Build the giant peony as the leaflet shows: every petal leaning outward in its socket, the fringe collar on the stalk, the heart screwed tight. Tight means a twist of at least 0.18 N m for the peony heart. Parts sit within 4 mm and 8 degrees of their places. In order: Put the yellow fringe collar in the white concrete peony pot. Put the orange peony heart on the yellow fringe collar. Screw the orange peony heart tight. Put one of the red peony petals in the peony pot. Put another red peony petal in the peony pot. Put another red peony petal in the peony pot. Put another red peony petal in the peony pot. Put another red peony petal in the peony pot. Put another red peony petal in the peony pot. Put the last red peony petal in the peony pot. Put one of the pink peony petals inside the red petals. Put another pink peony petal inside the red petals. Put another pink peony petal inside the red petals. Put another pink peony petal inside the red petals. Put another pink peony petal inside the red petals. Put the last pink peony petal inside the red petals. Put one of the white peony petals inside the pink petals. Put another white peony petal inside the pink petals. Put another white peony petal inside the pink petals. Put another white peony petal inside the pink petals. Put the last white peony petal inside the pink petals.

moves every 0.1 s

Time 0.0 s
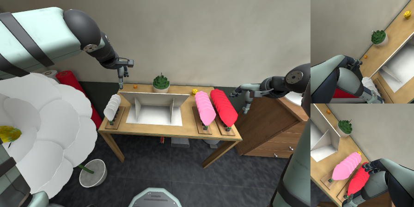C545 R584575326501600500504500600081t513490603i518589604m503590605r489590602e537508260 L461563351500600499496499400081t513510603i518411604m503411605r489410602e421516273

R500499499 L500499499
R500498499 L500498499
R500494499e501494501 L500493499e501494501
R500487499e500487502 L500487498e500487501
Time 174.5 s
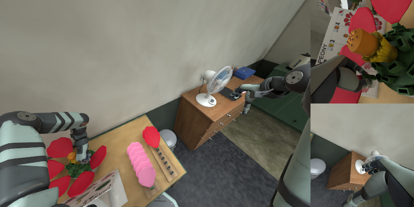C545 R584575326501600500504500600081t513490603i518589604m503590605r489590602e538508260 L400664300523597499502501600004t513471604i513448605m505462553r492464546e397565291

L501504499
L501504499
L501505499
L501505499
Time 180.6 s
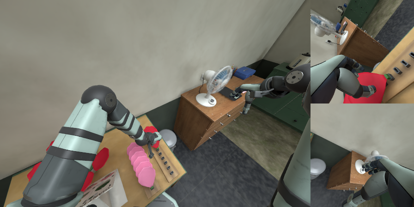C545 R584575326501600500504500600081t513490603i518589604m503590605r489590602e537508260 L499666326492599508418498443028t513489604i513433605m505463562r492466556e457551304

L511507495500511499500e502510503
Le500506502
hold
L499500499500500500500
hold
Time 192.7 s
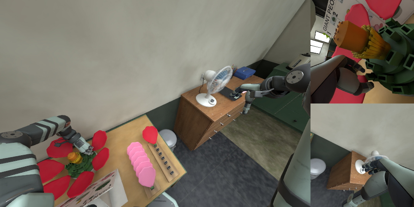C545 R584574326501600500504500600081t513490603i518589604m503590605r489590602e538508260 L394669315515597518425500566017t513480605i512437606m506463556r492465550e387577281

L502470499i500494500m500500505r500501505
L504466499500502500500i500498500m500499504
L508471500499507500500r500500502
L513479502499513500500
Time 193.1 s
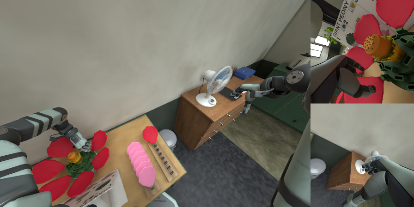C545 R584574327501600500504500600081t513490603i518589604m503590605r489590602e538508260 L396655315517597516430500571029t512489604i512432606m506463562r492466555e386569280

L520486504499521500500r500500501
L526490505499528501500e531480530
L529491505500533501500e540478532
L530491505500536500500
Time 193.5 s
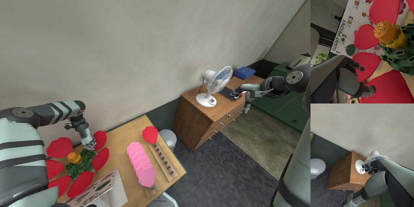C545 R584575326501600500504500600081t513490603i518589604m503590605r489590602e538508260 L407651317521598507467500595029t512489604i512432606m506463562r492466555e399561291

L529493504500536500500
L527494504500536501500
L526494504500536501500
L526495504500536501500
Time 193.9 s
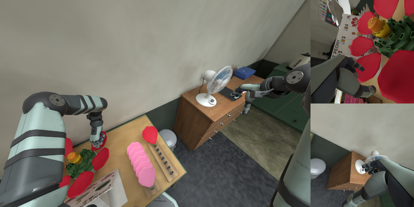C545 R584575326501600500504500600081t513490603i518589604m503590605r489590602e538508260 L418648319520598495523500597029t512489604i512432606m506463562r492466555e418555301

L526495504500536501500
L527495504500535500500
L527496504501535500500
L528496504501536500500
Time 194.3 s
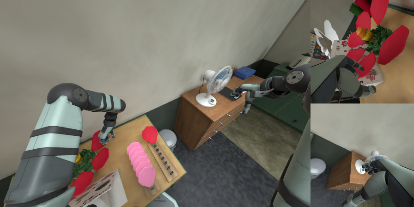C545 R584575326501600500504500600081t513490603i518589604m503590605r489590602e537508260 L429646321514598486570500571029t512489604i512432606m506463562r492466555e436549304

L528497504501536500500
L527498504501536500500
L526498504501536500500
L526498504501535500500
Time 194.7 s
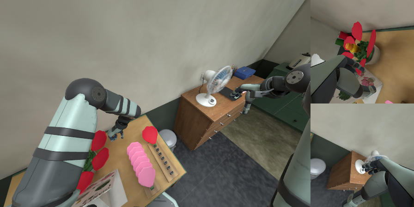C545 R584575326501600500504500600081t513490603i518589604m503590605r489590602e537508260 L441646323505598482597500523029t512489604i512432606m506463562r492466555e452544302

L526499503501535499500e524493493
L525500503501536499500e520493493
L525501503502536499500
L526503503502535499500
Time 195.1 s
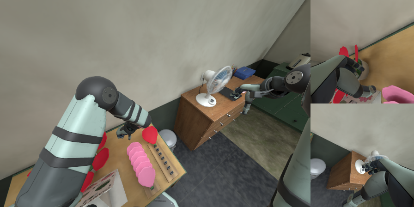C545 R584575326501600500504500600081t513490603i518589604m503590605r489590602e537508260 L452646325496599484595499468029t512489604i512432606m506463562r492466555e462541299

L527505502501535499500e514499495
L527505503501536499500e507502498
L527507503501535499500e503505501
L527508503501535498500e496508506
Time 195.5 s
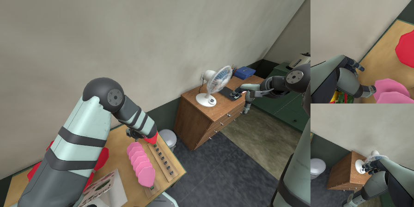C545 R584575326501600500504500600081t513490603i518589604m503590605r489590602e537508260 L464649328489599489564499423029t512489604i512432606m506463562r492466555e466541297

L524508503501535498500e493506506
L521508502501536498500
L519508501501536499500
L518507501501535499500
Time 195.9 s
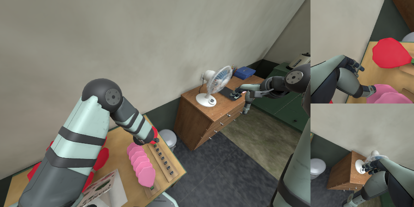C545 R584575326501600500504500600081t513490603i518589604m503590605r489590602e537508260 L473653329486599496521499402029t512489604i512432606m506463562r492466555e464542299

L519509502500535498500
L520510502500536498500
L519511502500536499500
L520512503500535499500
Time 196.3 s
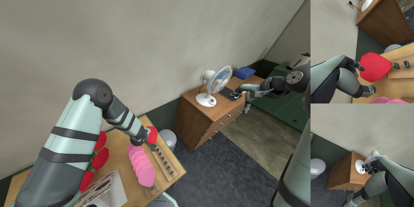C545 R584575326501600500504500600081t513490603i518589604m503590605r489590602e537508260 L483658331488599503460498408029t512489604i512432606m506463562r492466555e457544301

L522513504500535499500
L522514503500534499500
L521513502500529499500
L518512502500524499500
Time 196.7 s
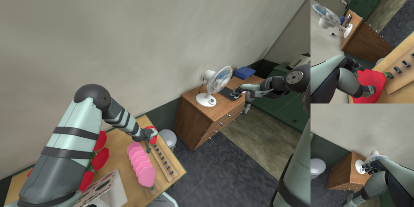C545 R584575326501600500504500600081t513490603i518589604m503590605r489590602e538508260 L493664333492599507423498437029t512489604i512432606m506463562r492466555e452550304

L514509501500517499500
L509506500500511500500
L504503499500506500500
hold
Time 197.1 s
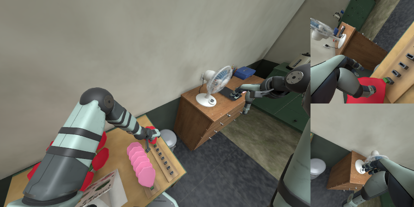C545 R584575326501600500504500600081t513490603i518589604m503590605r489590602e537508260 L496667333493599508414498449029t512489604i512432606m506463562r492466555e453555306

hold
hold
L499508499t500496500i500503500
L499518499t500495500i500505500
L499527499500499500500t500495500i500505500e499528506
